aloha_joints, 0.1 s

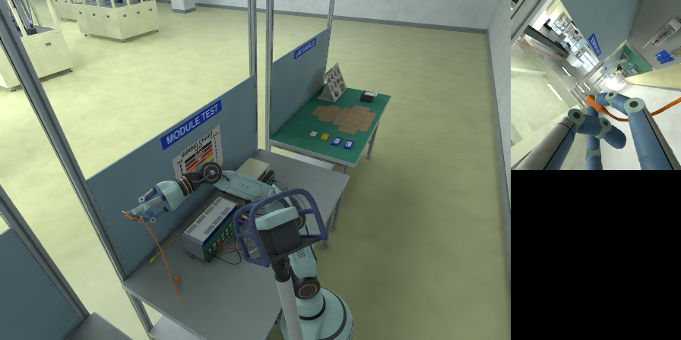R joints -41 -4 53 -145 -49 37, 373 390 729, 39 91 -11, -89 34 -30, 18, tips 0 28 100, 12 1 143, -10 0 143. Torso joints 130. Base. Camera -235 744 1350, 40 -69 -61, -87 -49 -1
[-0.716, -0.074, 0.925, -2.539, -0.847, 0.638, 0.13, 0.000, 0.028, 0.100, 0.012, 0.001, 0.143, -0.010, 0.000, 0.143, 0.130, 0.000, 0.000, 0.000]

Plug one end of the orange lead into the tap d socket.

[-0.716, -0.074, 0.924, -2.539, -0.847, 0.639, 0.02, 0.000, 0.028, 0.101, -0.004, -0.001, 0.135, 0.006, -0.001, 0.134, 0.130, 0.000, 0.000, 0.000]
